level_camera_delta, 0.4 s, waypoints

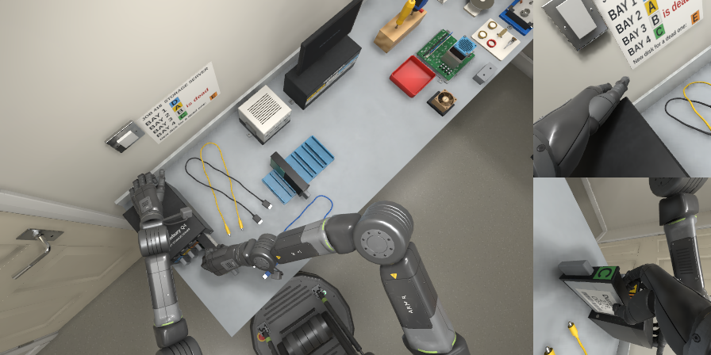R -150 961 -5, -44 80 42, -72 -3 -69, 21, tips 15 32 124, 24 68 125, 7 68 125, -10 43 56, -22 42 51. L -331 962 178, -3 94 33, 50 31 -81, 0, tips 65 -96 80, 23 -80 105, 5 -84 111, -13 -78 106, -32 -68 91. Base. Camera 1069, 0 97 23, 100 0 0

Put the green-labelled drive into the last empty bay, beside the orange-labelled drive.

R492498508500500500485t500524491i498488497m499488495r500500500l500500500 L500500500t500500500i500500500m500501500r500501500l500501500 B500500500
